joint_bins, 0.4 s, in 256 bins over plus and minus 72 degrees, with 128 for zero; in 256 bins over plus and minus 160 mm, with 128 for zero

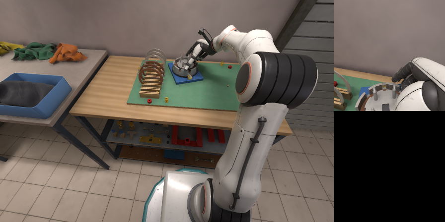R joints 5 23 85 36 46 -31, 783 109 860, 4 57 -82, 100 -6 1, 99, tips 22 -15 175, 21 148 176, 9 62 105, -14 57 94, -30 55 84. Torso joints 253. Base. Head 5 52. Camera 17 163 1313, 62 6 -78, 9 -100 0

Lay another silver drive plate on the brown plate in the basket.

128 127 126 125 130 131 186 128 128 128 128 128 128 128 128 128 128 128 128 128 128 128 128 128 128 128 128 128
